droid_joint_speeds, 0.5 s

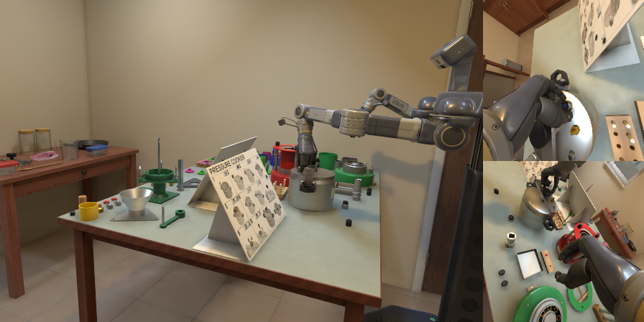R joints 97 90 -63 108 114 -81 -22, 371 -341 290, 0 0 -100, 79 62 0, 25, tips 15 27 124, 23 67 126, 6 67 125, -10 40 66, -21 39 59. L joints 0 94 -90 42 84 -113 155, 580 67 179, 11 -24 -97, 41 -88 26, 16, tips 15 -25 125, 15 -69 126, 6 -43 74, -10 -40 66, -21 -39 60. Torso joints 559. Base. Camera 369 1457 493, 32 -92 -21, -94 -33 4

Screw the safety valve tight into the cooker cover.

[0.00, 0.00, 0.00, 0.00, 0.00, 0.00, 0.00, 0.74, 0.000, 0.000, 0.000, 0.000, 0.000, 0.000, 0.000, 0.000, 0.000, 0.000, 0.000, 0.000, 0.000, 0.000, 0.000, 0.00, 0.00, 0.00, 0.01, 0.00, 0.00, 0.00, 0.91, 0.001, -0.011, 0.000, 0.000, 0.010, 0.000, 0.000, 0.000, 0.000, 0.000, 0.000, 0.000, 0.000, 0.000, 0.000, 0.000, 0.000, 0.000, 0.000]
